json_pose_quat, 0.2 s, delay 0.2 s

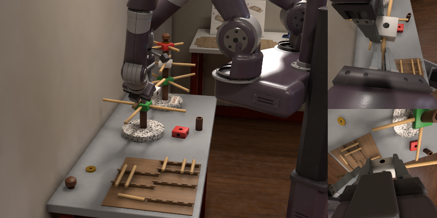R 483 96 254, 1 -1 -100, 32 -95 2, 57. L 434 156 250, 43 -63 -65, -90 -34 -26, 11. Base. Camera -474 1156 763, 58 -72 -38, -77 -63 1
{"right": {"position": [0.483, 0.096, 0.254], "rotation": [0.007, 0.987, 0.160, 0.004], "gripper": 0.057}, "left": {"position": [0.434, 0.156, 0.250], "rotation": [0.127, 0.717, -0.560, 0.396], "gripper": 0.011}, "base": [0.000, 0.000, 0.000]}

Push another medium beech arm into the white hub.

{"right": {"position": [0.481, 0.100, 0.255], "rotation": [0.001, 0.988, 0.156, 0.003], "gripper": 0.047}, "left": {"position": [0.441, 0.137, 0.251], "rotation": [0.128, 0.715, -0.561, 0.397], "gripper": 0.000}}
